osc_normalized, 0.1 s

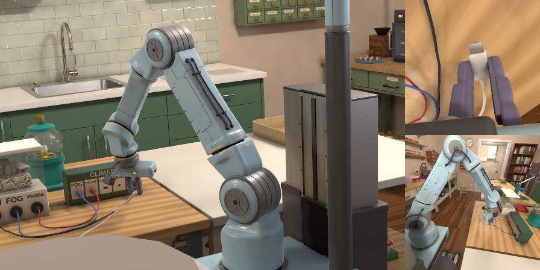R 203 -440 72, -16 -16 -97, -75 66 1, 15. Camera 774 1333 653, -40 -89 -23, -90 42 -6

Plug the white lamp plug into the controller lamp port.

[0.045, -0.119, 0.001, 0.003, 0.002, 0.202, 1.00]
